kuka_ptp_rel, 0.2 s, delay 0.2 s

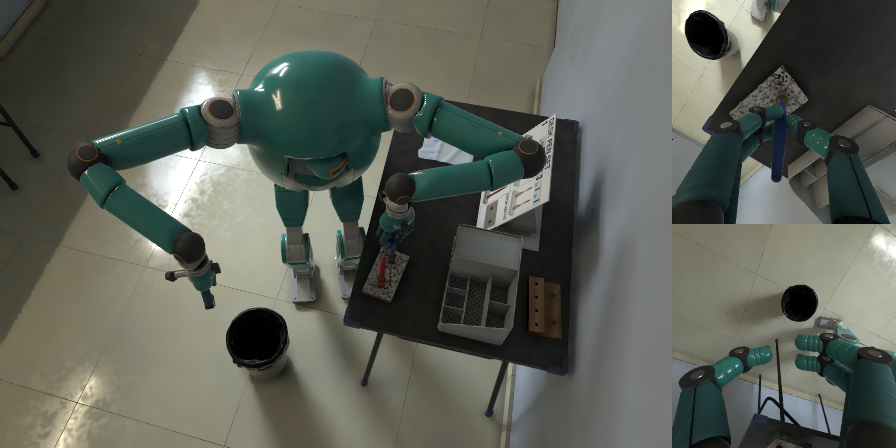R joints 112 92 -95 123 95 -72 -134, 425 -303 846, 0 0 -100, -99 -13 0, 21, tips 0 -20 129, 12 19 130, -12 18 130. L joints 97 78 -66 143 -88 86 -163, 334 186 865, 1 0 -100, -32 95 0, 4, tips 0 10 145, 12 -9 146, -12 -12 146. Torso joints 396. Base. Camera 1070 -5 2178, -52 3 -85, 9 100 -2

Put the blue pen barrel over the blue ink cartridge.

L: PTP_REL {A1 0.04, A2 0.04, A3 0.05, A4 0.06, A5 0.08, A6 0.02, A7 0.03}
L: GRIP(5.8)
L: SET_thumb({thumb_x 0.0, thumb_y 5.9, thumb_z 1.5})
L: SET_index({index_x 0.0, index_y -4.5, index_z 1.0})
L: SET_middle({middle_x 0.0, middle_y -7.5, middle_z 2.2})
